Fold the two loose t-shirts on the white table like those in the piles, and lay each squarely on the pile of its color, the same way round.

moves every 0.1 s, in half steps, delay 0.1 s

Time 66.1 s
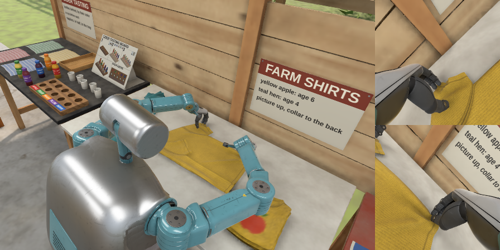C537 R581719481509599512560485578000t516544622i522555624m505554624e562669383 L527719547502600503433503426041t515482624i521425625m504425625e441669502

L500502500
L500510500
L500516502
L500518502
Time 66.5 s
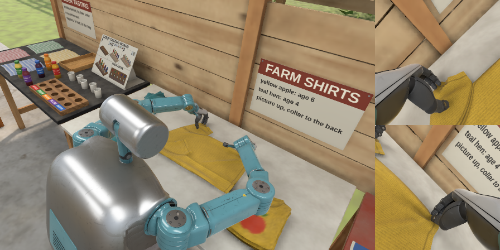C537 R581719481509599512560485578000t516544622i522555624m505554624e562669383 L527720547502600503433503426042t515482624i521425625m504425625e441670502

L500516500
L500514500
L500510500
L500510500
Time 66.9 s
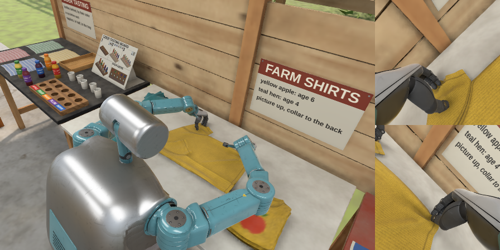C537 R581719481509599512560485578000t516544622i522555624m505554624e562669383 L527723548502600503433504426042t515482624i521425625m504425625e441671501

hold
hold
hold
Lt501500500
hold
L500508500
Lt501500501
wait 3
Lt501499500
L498510498t501490498i500505499m500503499
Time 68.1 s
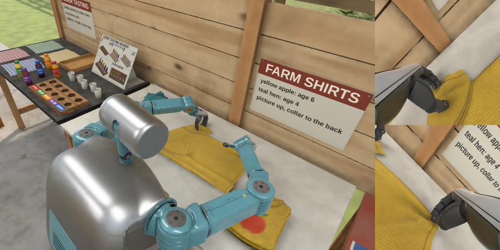C537 R581719481509599512560485578000t516544622i522555624m505554624e562669383 L527723548502600502433503426041t515482625i521425625m504425625e442671501

L498508496t502481496i500511498m500506499
L496508496t503471491i499518496m500510497
L496506498t503473491i499517496m500510498
L496504498i500513496m500509498
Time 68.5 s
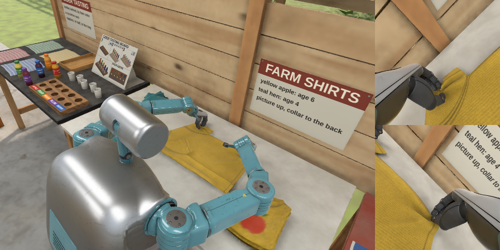C537 R581719481509599512560485578000t516544622i522555624m505554624e562669383 L526724547502600503433503426008t517459619i520439622m504433623e441671501

L498504496t501491498i500508498m500507499
R500500500 L498506496t500494499i500507499m500504500
L496506496t500496500m500502501
L496508494t500498500i500506499
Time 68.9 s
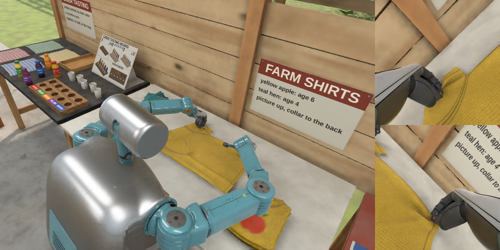C537 R581719481509599512560485578000t516544622i522555624m505554624e562669383 L526724546503600503433504426000t517454619i521440623m504441622e440672502

L496510494t499500501m500501501
L496510496t499502502i500504500
L494510496t500498500i500506499m500502500
L494510494t501487494i499513495m500506498
